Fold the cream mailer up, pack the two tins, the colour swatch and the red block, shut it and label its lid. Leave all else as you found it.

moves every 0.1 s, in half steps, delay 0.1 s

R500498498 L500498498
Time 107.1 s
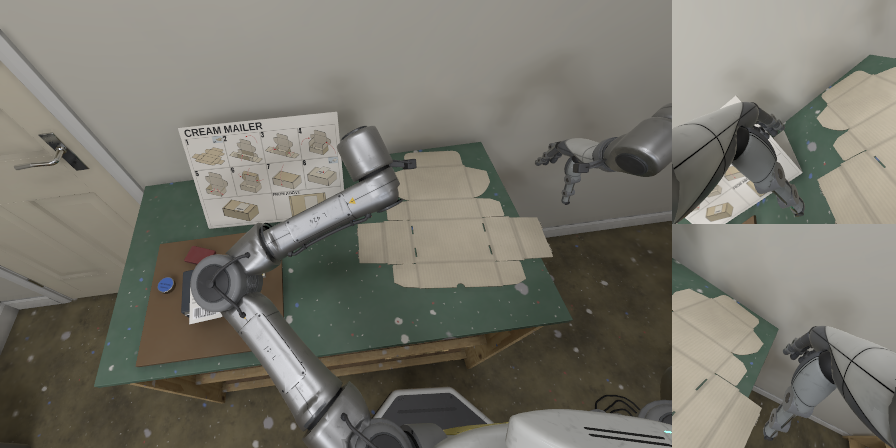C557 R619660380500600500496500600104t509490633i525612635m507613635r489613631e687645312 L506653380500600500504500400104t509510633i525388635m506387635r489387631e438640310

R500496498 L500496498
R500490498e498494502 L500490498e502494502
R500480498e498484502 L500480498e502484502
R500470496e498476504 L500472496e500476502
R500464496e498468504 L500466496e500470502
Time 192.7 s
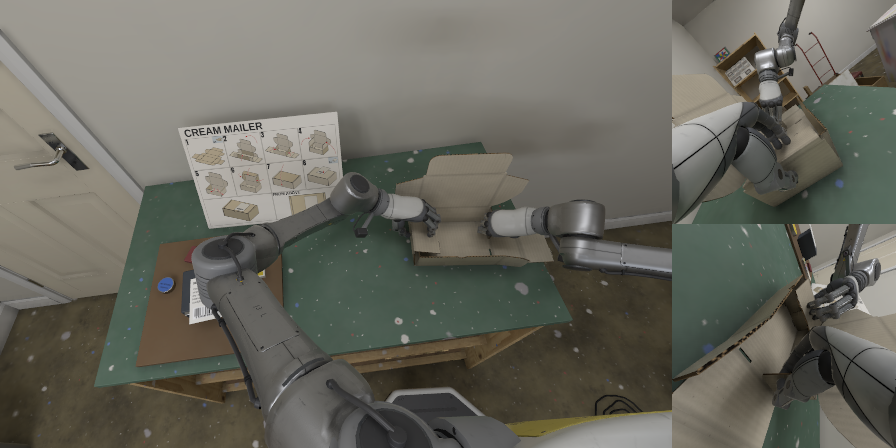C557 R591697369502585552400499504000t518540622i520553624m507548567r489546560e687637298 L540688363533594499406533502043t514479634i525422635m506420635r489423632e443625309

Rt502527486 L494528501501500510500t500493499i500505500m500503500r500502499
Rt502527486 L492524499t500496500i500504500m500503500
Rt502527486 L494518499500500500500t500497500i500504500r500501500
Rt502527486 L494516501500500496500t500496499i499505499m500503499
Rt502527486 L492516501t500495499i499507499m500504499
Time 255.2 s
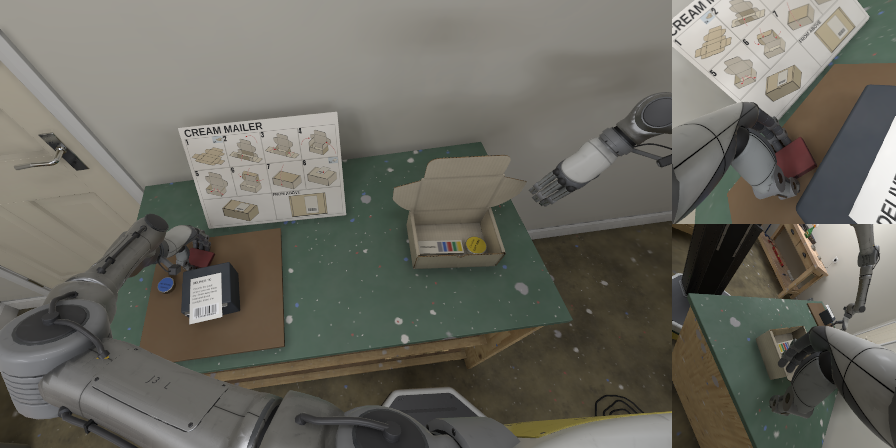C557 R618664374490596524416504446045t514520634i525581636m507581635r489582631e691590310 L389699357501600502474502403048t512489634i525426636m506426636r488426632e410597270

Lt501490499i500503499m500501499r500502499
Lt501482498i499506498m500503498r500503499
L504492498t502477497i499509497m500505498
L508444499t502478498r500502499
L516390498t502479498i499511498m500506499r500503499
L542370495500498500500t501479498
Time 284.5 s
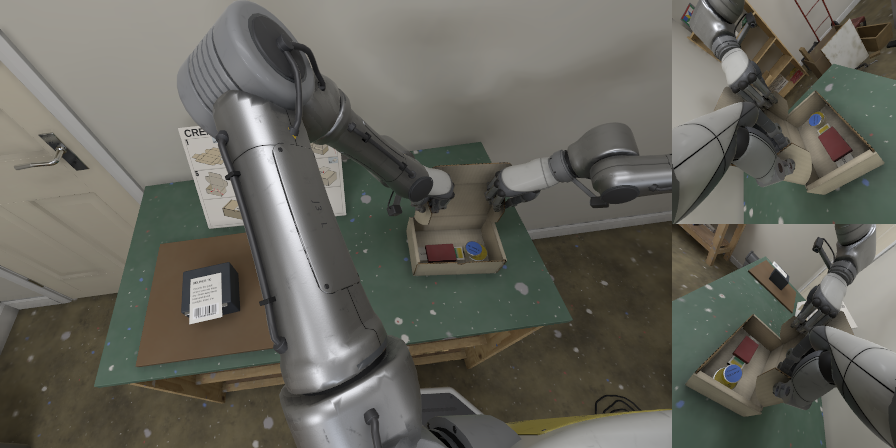C557 R584664366496598518400495503000t516537633i524552634m506551634r488552632e684585317 L543664365504598518400505494000t516463633i524446633m506449633r489447632e473547323

R498500502t501519493 L502498500t501484495i498509497 B498500500
R499498508t501519493 L501498506t501482494i497509496m499503499 B495500500
R497498512t501518493 L499498512t501481494r499500500 B493500500
R496500517t501518494 L500498516t501481494i499510496m500504499 B490500500
R496500523t501518494 L498498520t501481494 B488500500
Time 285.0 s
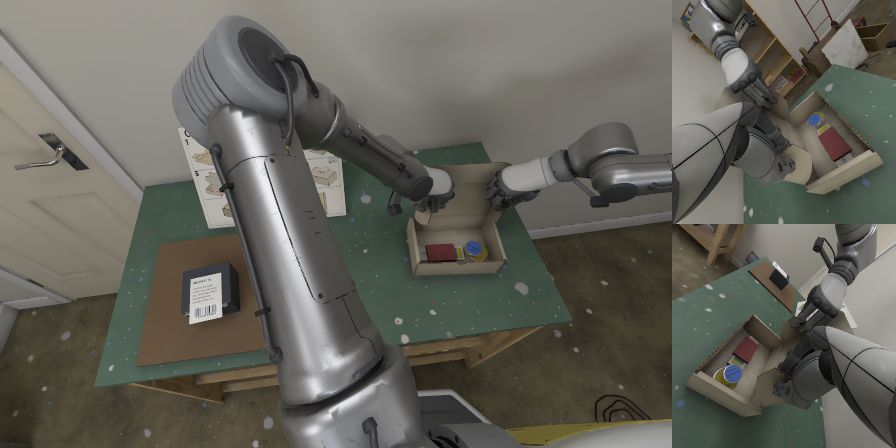C557 R584664366496598518400495503000t516537633i523552634m506551634r488552632e682585315 L543664366503598517400505494000t516463633i523448634m506450633r488449631e469550320

R497498525t501518494 L498498522t501481493 B487500500
R497498526t501519493 L499500524t502480493 B486500500
R497500525t501519493i499491496 L501500524t502479493i497508496e483542508 B486500500
R496500521t501519493 L500500522t502479493 B487500500
R498498518t501519493 L500500518t502479493 B489500500
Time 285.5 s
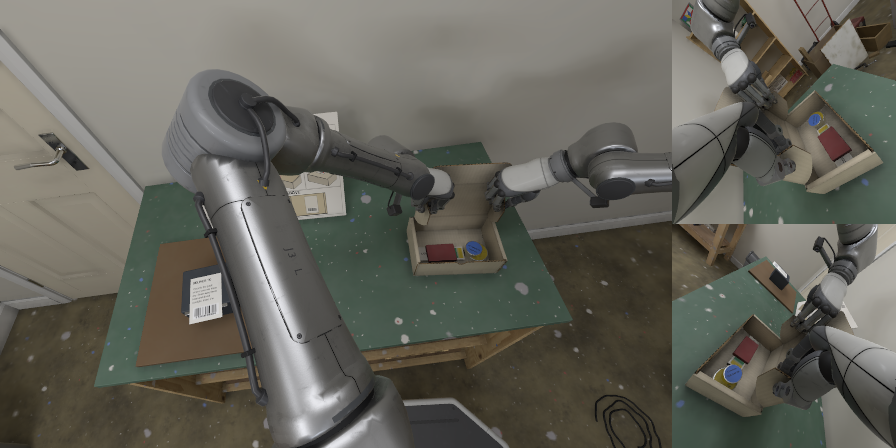C557 R584664366496598518400495503000t516537633i524552634m506551634r488552632e679585311 L543664365503598517400504494000t516464634i524448634m507451634r488449631e464559314

R498498514t501519493 L500498514t502480493i498509496m499504498 B492500500
R497498508t501519493 L501498508t502480493 B495500500
Rt501519493 Lt502480493m499504497
Rt501519493 Lt502480493
Rt501519493 Lt502480493
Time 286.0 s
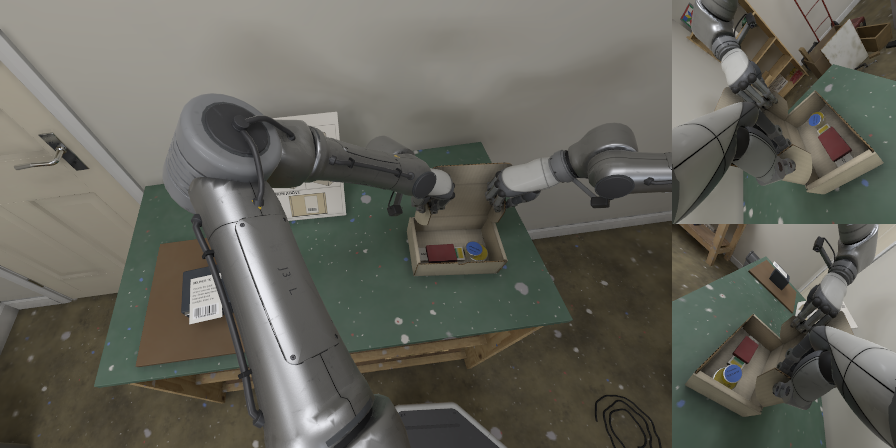C557 R585664366496598518400495503000t516537633i525552634m506551634r488552632e679585309 L543664365503598518400505494000t516464634i524448634m506451634r488448631e463562312

Rt501519493 Lt501480493
Rt501519494 Lt501480493r501499501
Rt500519494i497491496 Lt501480493
Rt500519494 Lt501480493
Rt500519494 Lt501480493
Rt500518493m500496498 Lt501480493m500505497r500501499
Rt500518493 Lt501480493
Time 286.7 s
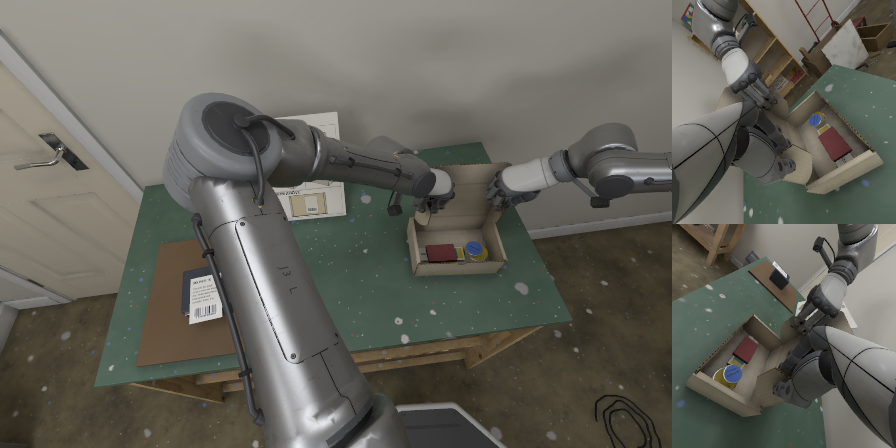C557 R585664366496598518400495503000t516537634i523552634m506551634r488552632e679585309 L543664365504598517400505494000t516464634i524448634m506450633r489448632e463562312

R500500496502500500500t500518493 L500500496502500500500t501480493
R500506486514500500500t500518493 L504508481514500500500t501480493
R503512474526500501500t500518493 L504512467526502499500t501480493e623394507
R506516465534500500500t500518493r500501500 L502514462532502500500t502480493e652406506
R504520463538500502500t500518493 L498520466538498502500t502480493m498505497e633450506
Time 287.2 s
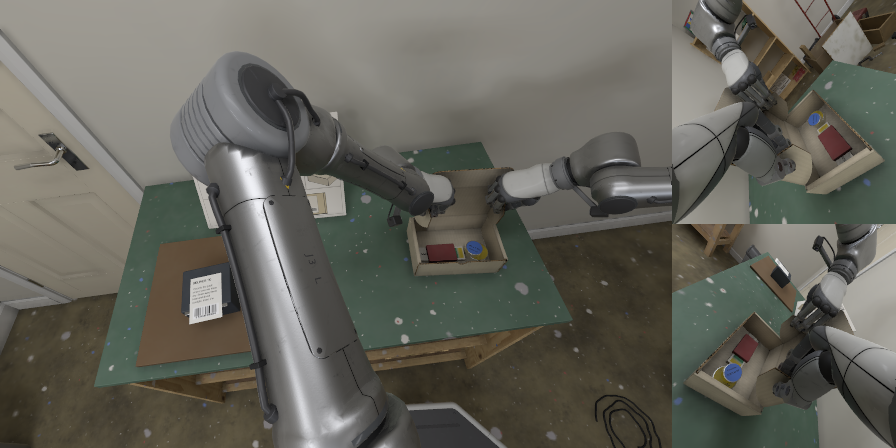C557 R585665363496595531400495503000t516537633i523552634m507551634r488552632e684591305 L543665362505595530400507495000t516464634i524448634m507451633r489449631e484544312

R500524464541500504500t500518494 L495524468541498504500t502480493e602488511
R496528466540500502500t500518494r500499500 L493526469541500504500t502480493e568516517
R495530468540500502500t500518494 L493530471543500503500t502481493e541538522
R497534470542500501500t500519494 L495532472543500503500t502481493e511558527
R497536472542502501500t500519493 L499534474540500502500t501481493e481576530
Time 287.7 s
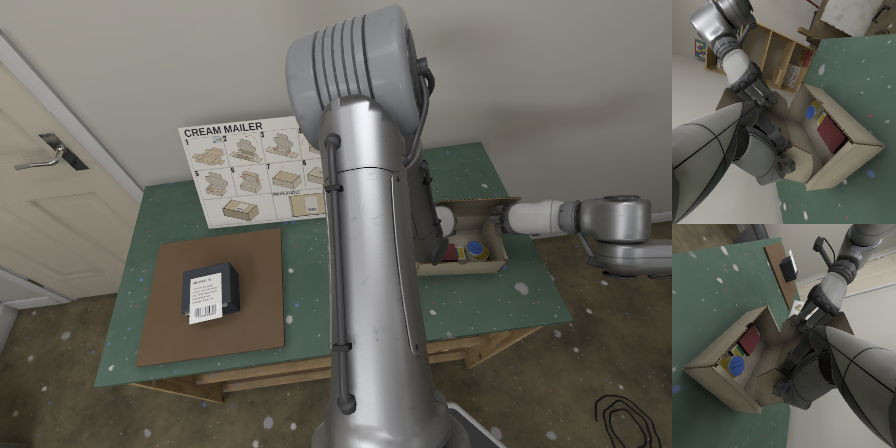C557 R585671355495577563400494500000t516537633i523552634m507551634r488552632e692621290 L543671355504577563400507497000t516463634i524449634m505450634r489449631e499549316

R497538476542502501500t499519493 L499536476540500502500t501484495i498507497e465592532
R498540480542500501500t499519493 L498538478542498501500t501482494i498508497e453606529
R498540482542500501500t499518493 L498538482542500501500t501481493i498509496e444618522
R498534486532500501500t499518494 L499530488532500501500t502480493i498510496m500508496e449598512
R499518492516500500500t499518494 L499514494516500500500t501480493
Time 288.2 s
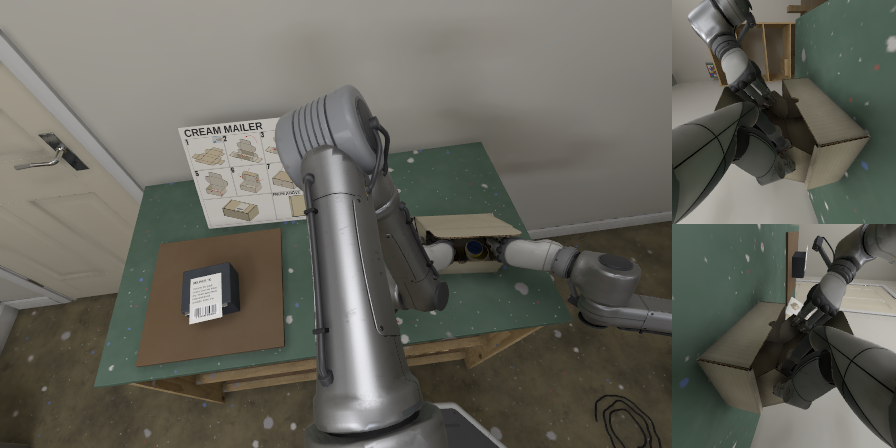C557 R585679351495551586400493498000t516537633i523552634m507551634r488552632e690646272 L543679351502551586400506499000t516463634i524449634m505450634r489449631e490570322

Rt499518493 Lt501486496i499506498m501506498
Rt499519493 L500498498t501486496
Rt499519493 Lt501485496
Rt499518494m499495498 Lt501485495m499506496
R498500498t499518494 Lt501484495
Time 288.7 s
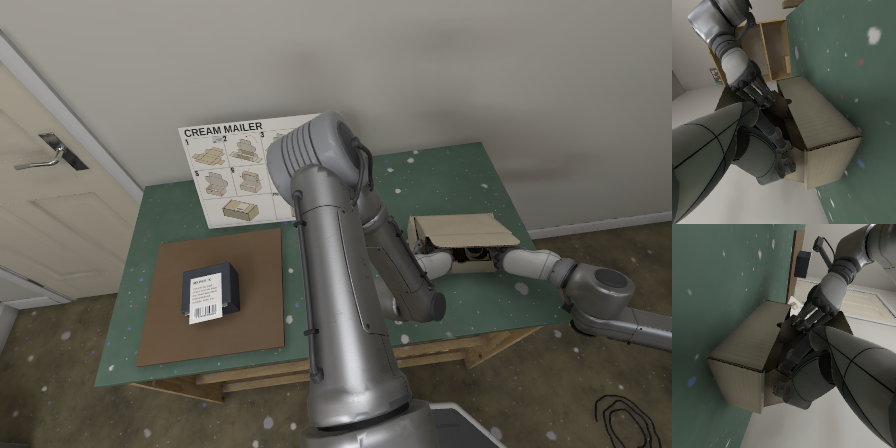C557 R585681351495545589400493498000t516537633i523552634m507551634r488552632e688652267 L543681350502545589400506499000t516464634i524449635m507450634r489449631e487576322

Rt499509497i500495498m500497499 Lt501485495
R500500498t500501500i500501500m501500500 Lt501485495
R502500498t500500499m500501500r500501500 Lt501485495
R504500498t500500499 Lt501485495
R504500500i500501500m500501499r500502500 Lt501485495
Rt500501500i500502500m500502499r500502500 Lt501485496i499505498
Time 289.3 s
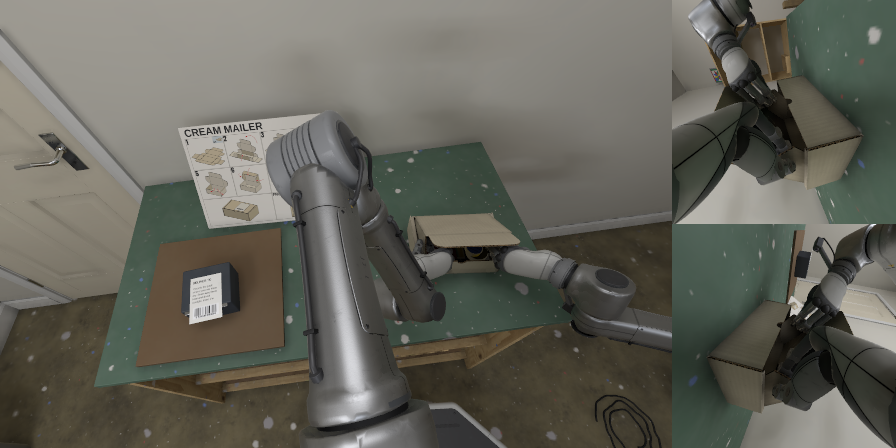C557 R586681351495545589400493498002t516534633i523553634m507552635r488553632e689652267 L543680350502545589400506499000t516464634i524449635m506450634r489449631e487576322

R502498498t499497500i500506500m500506500r500506500 Lt501485496
R502498496t499492500i501513501m500513501r500509500 Lt501485495
R501490488t498488501i501516502m500515501r500513500 Lt501485495
R501480476t498489501i501516502m500516501r500515500 Lt501485495
R503468457t498490500i501514500m500515500r500516500 Lt501484495m499507496
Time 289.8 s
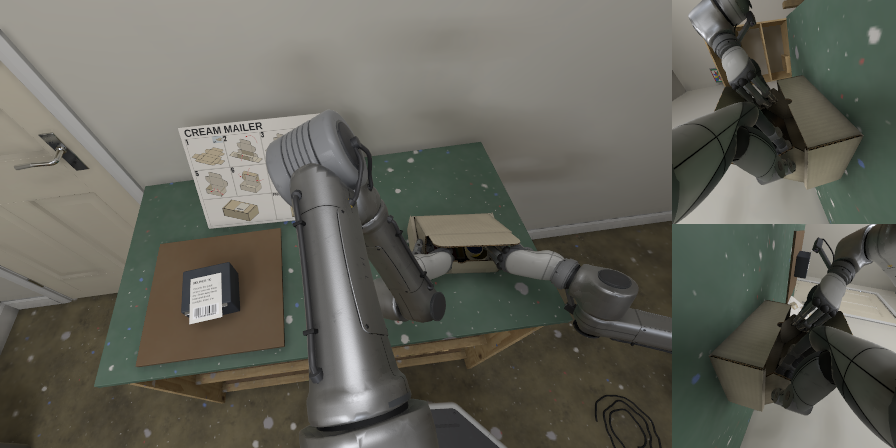C557 R587680349495545589400493498027t514525634i524568635m507567635r488565632e691650265 L543680350502545589400506499000t516464634i524449635m506450634r489449631e487576322

R503452439t499492500i501511500m500512501 Lt501485496
R528446439488502499500t499496500m500508500r500509500 Lt501484495
R571448454464506502500t500499500 Lt501485495m500506496
R597452487448508502500t500502500r500504499 Lt501484495
R598454530442508500500t500503500 Lt502481494i498506497m500507495
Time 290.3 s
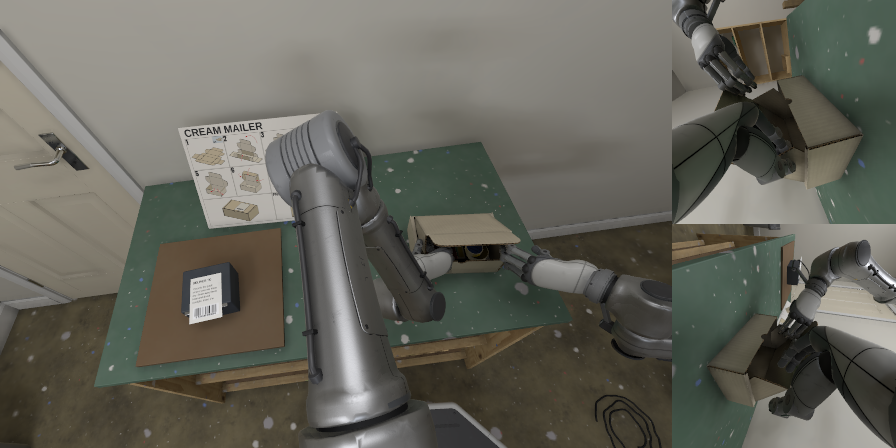C557 R597668336496560580400492501049t513516634i525581636m507582635r489582632e705625264 L543680350502545589400506499000t516464634i524450634m505450634r489449631e487576322

R573456564442508502500 Lt502479492i498508496m500509494
R535462585448510502500t500502500e486364574 Lt502479493m501509495
R504470592452508501500r500499500 Lt502479493
R472478594450508501500 Lt502479493
R442482595446510502500 Lt502479493r500502499
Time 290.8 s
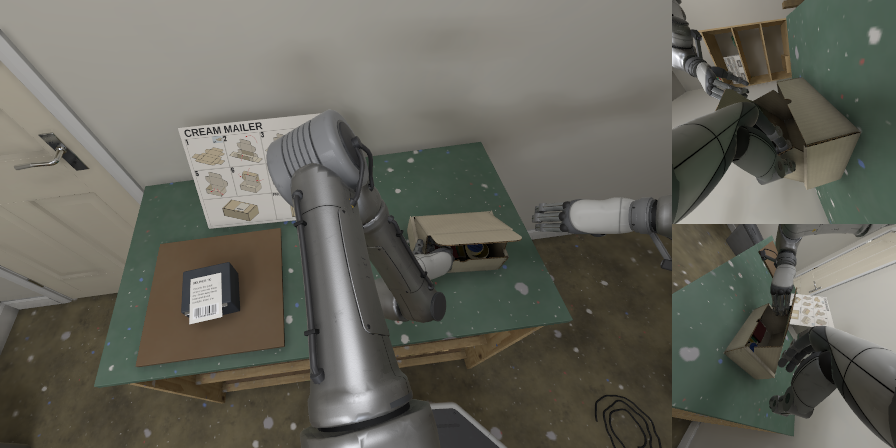C557 R610661352499588547401493511046t513519634i525581636m507582635r489583631e704594279 L543680350502545589400506499000t516464634i524450634m504450634r489448631e487576322

R405484569454506501500 Lt501479493
R379488533468500499500 Lt501479493
R372494508478500498500 Lt501479493
R373498496480500500500 Lt501479492m502509494
R388520492484500500500e408526562 Lt501479493
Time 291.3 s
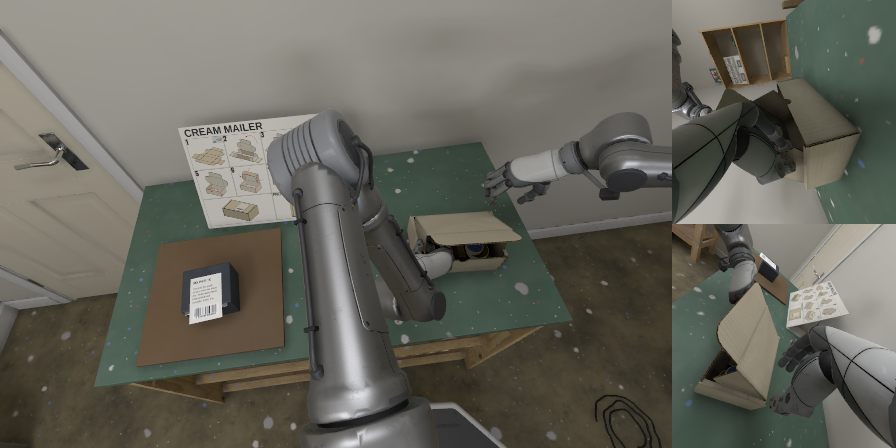C557 R582659366499600509401498516046t513519634i525581636m507582635r489582631e674588313 L543680351502545589400506499000t516464634i524450634m503450634r489449631e487576322

R409552494488498499500e415538550 Lt501479493m501510494
R443556496494500501500e447538528 Lt501479493
R477540496 Lt501479493
R500524496 Lt501479493
R502520498 Lt501479493r500501500
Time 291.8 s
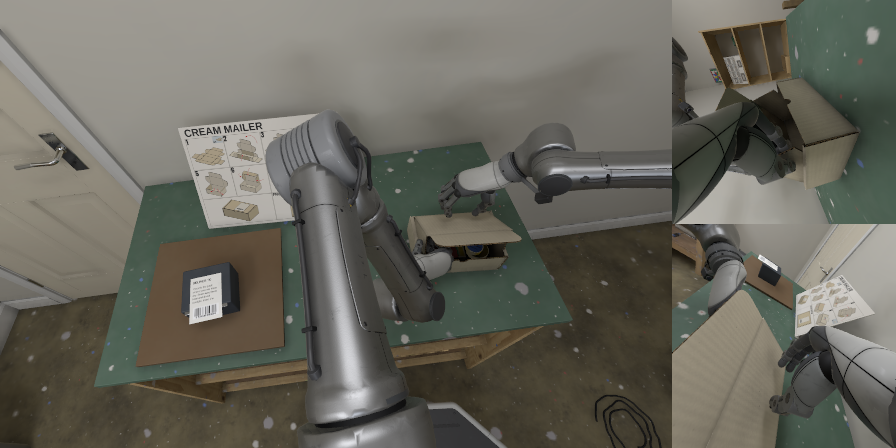C557 R565670366500600500401500515046t513520634i525581636m507582635r489582631e662594320 L542681350502545589400506499000t516464634i524450634m506450634r489449631e487576322

R502518498500500500500 Lt501479493
Lt501479493
Lt501479493r500502499
Lt501479493
Lt501481494i498507497
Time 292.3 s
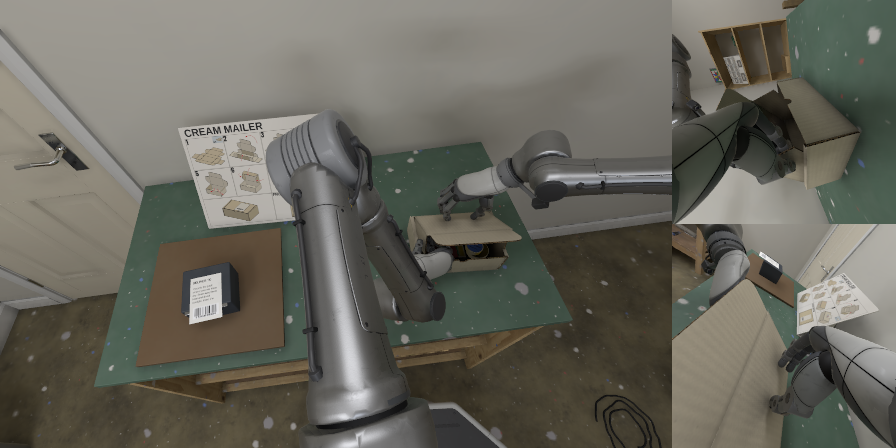C557 R565673366500600501401500515046t513520634i525581636m507582635r489582631e662596320 L543680350502545589400506499000t516464634i524450634m506450634r489449631e487576322

Lt500491498i499503499m500504498r500501500
R498500496 L498500498t500500499i500499500m500499500r500499500e482506498
L496500498t500501500e469514495
R498500496 L494500499i500499500m500499500r500499500e471510495
L494498499i500499500m500499500r500499500e475510495
L496498498t500501500i500498500m500498500r500498500e473508495
